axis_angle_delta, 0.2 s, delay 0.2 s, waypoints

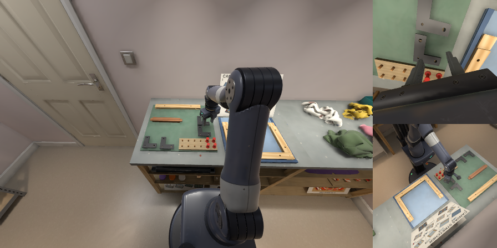R 541 31 94, 0 0 -100, 49 -87 0, 50. Base. Camera 19 156 682, 65 1 -76, 2 -100 0

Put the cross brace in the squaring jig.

position: 3.2 10.0 0.2; rotation: 0.00 0.01 1.00 22.2
base: 0.0 0.0 0.0
